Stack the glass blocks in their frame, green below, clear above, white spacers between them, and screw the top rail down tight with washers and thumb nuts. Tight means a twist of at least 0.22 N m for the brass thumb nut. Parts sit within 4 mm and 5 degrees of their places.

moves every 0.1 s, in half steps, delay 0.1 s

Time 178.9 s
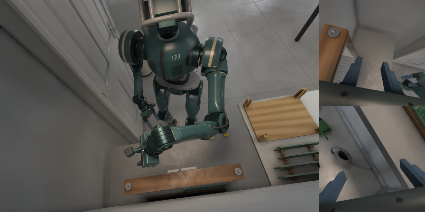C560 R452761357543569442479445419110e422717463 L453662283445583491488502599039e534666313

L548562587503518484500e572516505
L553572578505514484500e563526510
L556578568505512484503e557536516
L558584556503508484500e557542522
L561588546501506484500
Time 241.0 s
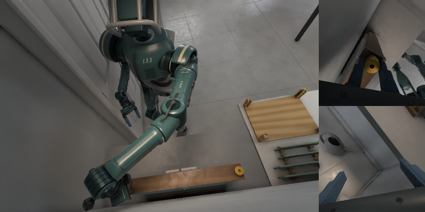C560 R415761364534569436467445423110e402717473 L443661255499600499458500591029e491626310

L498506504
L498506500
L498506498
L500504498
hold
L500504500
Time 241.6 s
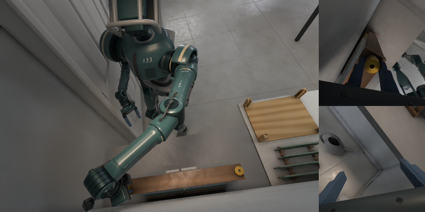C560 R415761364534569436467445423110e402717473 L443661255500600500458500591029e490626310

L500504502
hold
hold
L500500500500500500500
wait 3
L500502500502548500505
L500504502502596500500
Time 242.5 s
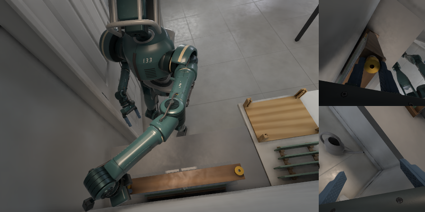C560 R415761364534569436467445423110e402717473 L443661255500600500458500591029e490626310

L500504502500616500500
L500504502502616500500
L500504502502618500500
L500504504502618500500
L500504504502620500500
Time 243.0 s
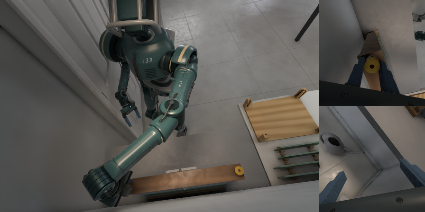C560 R415761364534569436467445423110e402717473 L443661255500600499551501586029e490627310

L500504504502618500500
L502504504502618500500
L503504506504616500500
L503504506504616500500
L503504506502602500515
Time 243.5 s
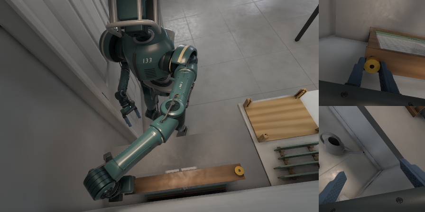C560 R415761364534569436467445423110e402717473 L443661254499600499600501496029e490627310

L505504506502524500507
L502502502502436498500
L500500500500390498500
L498500500500384498500
L502498500500382500500
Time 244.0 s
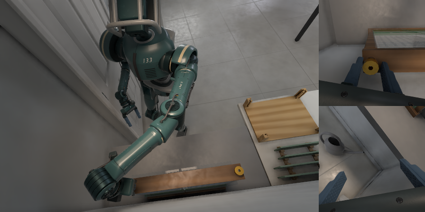C560 R415761364534569436467445423110e402717473 L443662255500600500600500498036e490628310

L500498500500382500500
L500500500500382498500
L498500500500382498500
L500500500498380498500
L500500500498380500500
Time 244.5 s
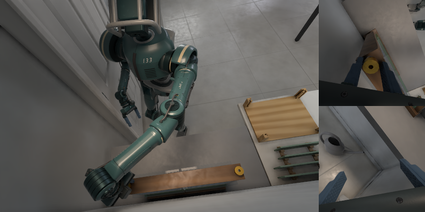C560 R415761364534569436467445423110e402717473 L443662255500600501550499587036e490627310

L500500500500382500500
L500500500500398500488
L500500500500478500500
L502500500500564500500
L500500502500610500500
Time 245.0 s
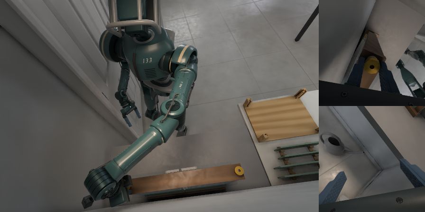C560 R415761364534569436467445423110e402717473 L443662255499600500472500596029e490627310

L500500502500620500500
L500500502502620500500
L500500504502620500500
L500498504502620502500
L502498504502618502500
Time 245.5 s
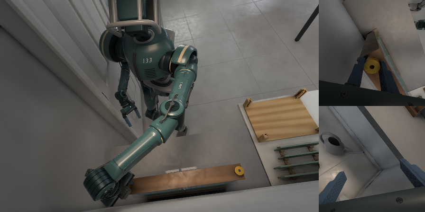C560 R415761364534569436467445423110e402717473 L443662255500600500568500573029e490628310

L502498504502620500500
L502498504500620500500
L502498504500620502500
L503498506502612500500
L505498506502572500500
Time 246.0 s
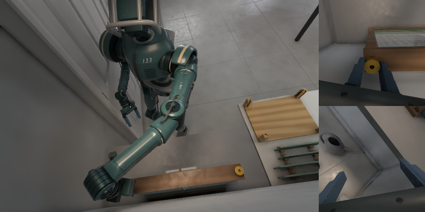C560 R415761364534569436467445423110e402717473 L443662254499600499597500476029e490628309

L504498504502528500500
hold
hold
L502498502500500500500
hold
hold
hold
L500500502
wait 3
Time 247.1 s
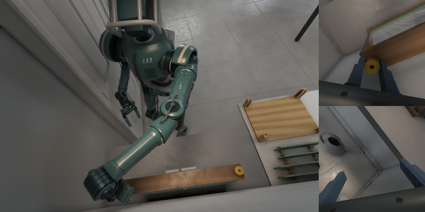C560 R415761364534569436467445423110e402717473 L442662254499600500585500447029e490628310

L502500502500492500515
L502500502502454500507
L504498502502410498500
L502500502500388498500
L500500502500382498500
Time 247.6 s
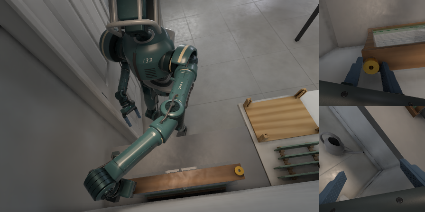C560 R415761364534569436467445423110e402717473 L443662255500600500599500487036e489628310

L500500500500384500500
L500500500500382500500
L500500500500382500500
L500500500500382498500
L500500500500384498500
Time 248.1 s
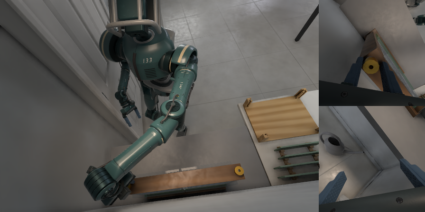C560 R415761364534569436467445423110e402717473 L443662255500600501559500581036e490628310

L500502500498382498500
L500502500498382500500
L500500500500398500488
L500500500500478500500
L500500500500564500500
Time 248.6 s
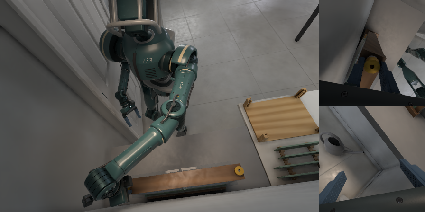C560 R415761364534569436467445423110e402717473 L443662255500600500468499595029e490628309

L500500502500608502500
L500500502500618502495
L498500502502620500500
L498500504502618500500
L500500504500618500500
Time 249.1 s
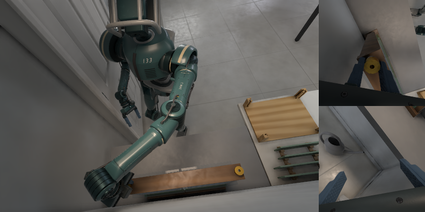C560 R415761364534569436467445423110e402717473 L443662254500600500561500580029e490628309

L500500504502618500500
L501500506502620500500
L501500506502620500500
L503500506502618500500
L503500506502604500515
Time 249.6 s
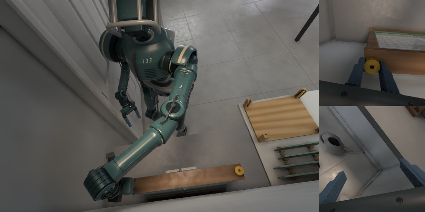C560 R415761364534569436467445423110e402717473 L443662254500600500599500485029e490629309

L503500506502522500507
L502500504502434500500
L502500500500390500500
L500500500500384498500
L500500500500382498500
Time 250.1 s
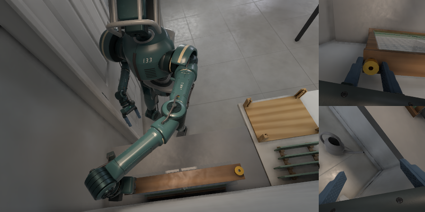C560 R415761364534569436467445423110e402717473 L443662255500600500600500508036e490629309

L500500500500382498500
L500500500500380500500
L500500500500382500500
L500500500500382500500
L500500500500384498500
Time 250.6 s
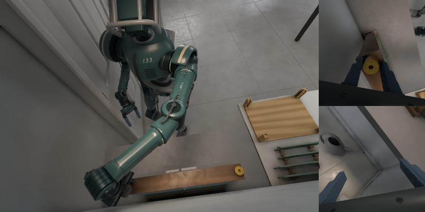C560 R415761364534569436467445423110e402717473 L443662255500600501540500591036e490629309

L500500500500384498500
L500500500498398498489
L500500500498478500500
L500500500500564500500
L500500502502608500500
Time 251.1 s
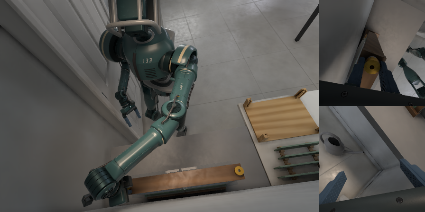C560 R415761364534569436467445423110e402717473 L443662255500600500480500598029e491629309

L500500502502620502500
L500500502502620502495
L500500504502620502500
L500500504500620500500
L500500504500620500500
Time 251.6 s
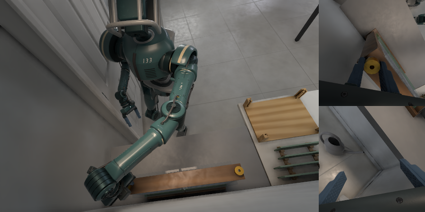C560 R415761364534569436467445423110e402717473 L443662254500600500576500565029e490629309

L500500504502618500500
L502500504502620500500
L503500506502620500500
L503500506502612500500
L503500506502572500500
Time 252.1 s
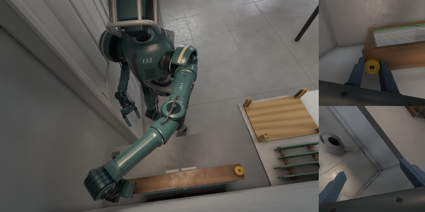C560 R415761364534569436467445423110e402717473 L442662254500600499594500466029e490629309

L504500504502530500500
hold
hold
L502498502500500500500
hold
hold
hold
L500500502
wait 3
L502500502500492500514
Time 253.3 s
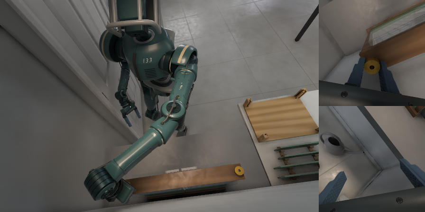C560 R415761364534569436467445423110e402717473 L442662254499600499584500446029e490629309

L502500504502454500507
L504500504502410498500
L502500502502386498500
L500500500500382498500
L500500500500382500500
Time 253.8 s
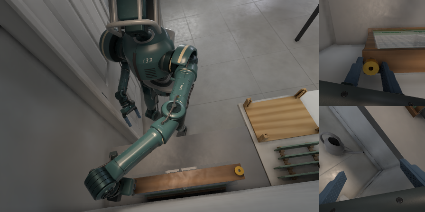C560 R415761364534569436467445423110e402717473 L443662255500600500600500497036e490629309

L500500500498382500500
L500500500500382500500
L500500500500384498500
L500500500500382498500
L500500500500382498500
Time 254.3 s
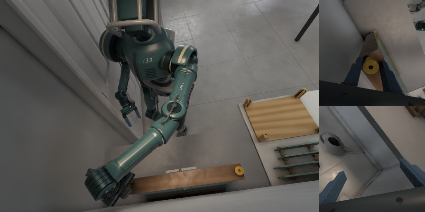C560 R415761364534569436467445423110e402717473 L443662255500600501550500586036e490629309

L502500500500382500500
L500500500498398500489
L500500500500476500500
L500500500500562500500
L498500500500610500500
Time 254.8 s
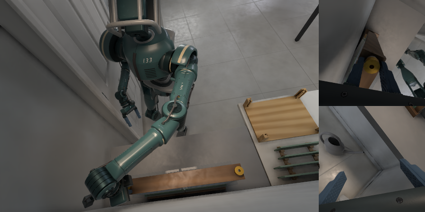C560 R415761364534569436467445423110e402717473 L443662255500600500472500596029e491629309

L498500502500620502500
L498500502502620502495
L498500504502620500500
L498498504500620500500
L499498506502618500500
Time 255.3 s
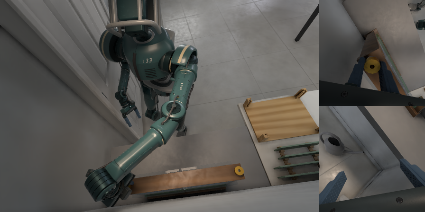C560 R415761364534569436467445423110e402717473 L443662254500600500568500573028e490629309

L501498506502620502500
L501498506502618502500
L502498504502620500500
L502498504500604500514
L502498504500524500508
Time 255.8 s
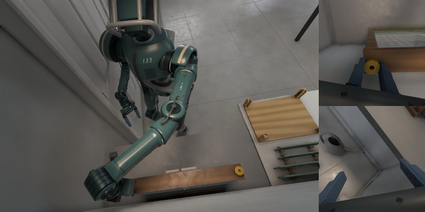C560 R415761364534569436467445423110e402717473 L443663255500600500597500475027e490629309

L502498504502436500500
L500500500502392500500
L500502498500382498500
L500500500500382498500
L500500502500382498500
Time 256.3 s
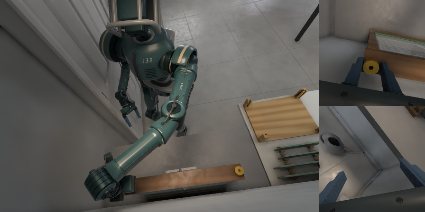C560 R415761364534569436467445423110e402717473 L443662255500600500598500519035e490629309

L500500500500382500500
L500500500498382500500
L500500500498384498500
L500500500500382498500
L500500500500382500500
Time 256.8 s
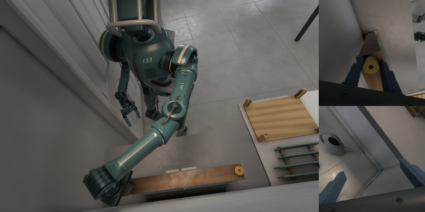C560 R415761364534569436467445423110e402717473 L443662255500600500530500595035e490629309

L500500500500398500489
L502500500500478500500
L500500500500566500500
L498500500500610500500
L498500502500618502500
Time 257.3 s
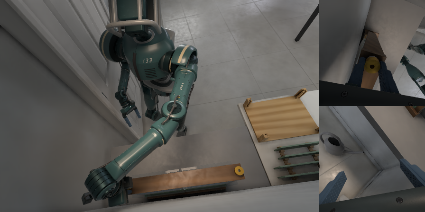C560 R415761364534569436467445423110e402717473 L443662255500600500490500599028e490629309

L498500502502618502500
L500500504502618500500
L500500504500618500500
L500500504502620500500
L501500506502618500500
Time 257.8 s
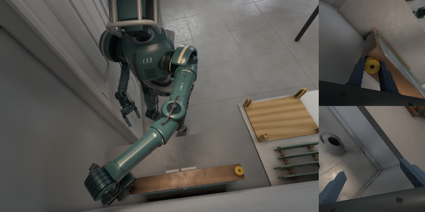C560 R415761364534569436467445423110e402717473 L443662254500600500582501557027e490629309

L501498506502618500500
L503498506502620500500
L503498506502612500500
L505498506502570500500
L505498506502528500500
